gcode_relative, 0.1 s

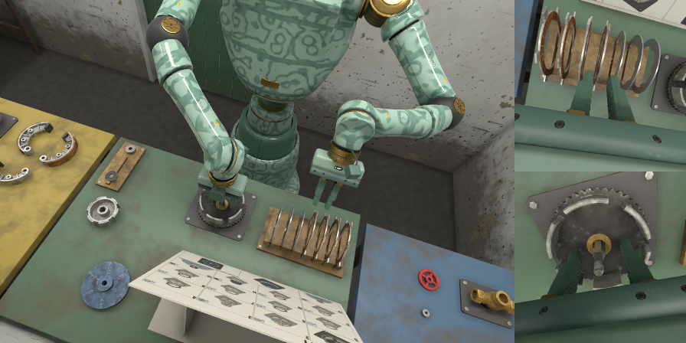R 548 -9 57, 1 -1 -100, 0 100 -1, 50. L 516 235 154, 49 -1 -87, -1 -100 1, 19. Base. Camera 909 122 807, -54 -8 -84, -29 95 10

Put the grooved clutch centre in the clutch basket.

T1 G91 G1 X1.8 Y-4.7 Z17.5 A-0.1 B-0.4 C-2.6 S50.0
